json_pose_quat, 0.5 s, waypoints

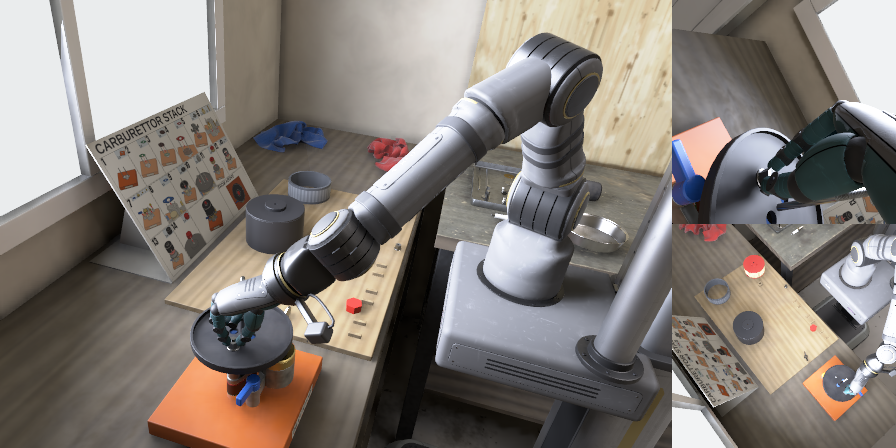R 438 345 971, 17 -13 -98, 95 27 13, 0, tips 11 31 106, 14 48 106, 5 38 62. Base. Camera 209 779 1430, 21 -84 -49, -95 -29 9
{"arm": {"position": [0.438, 0.345, 0.971], "rotation": [0.107, 0.603, 0.791, -0.003], "gripper": 0.000, "thumb": [0.011, 0.031, 0.106], "index": [0.014, 0.048, 0.106], "middle": [0.005, 0.038, 0.062]}, "base": [0.000, 0.000, 0.000]}

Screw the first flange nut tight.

{"arm": {"position": [0.439, 0.344, 0.967], "rotation": [0.105, 0.603, 0.791, -0.004], "thumb": [0.013, 0.044, 0.102], "index": [0.015, 0.036, 0.103], "middle": [0.006, 0.038, 0.057]}}
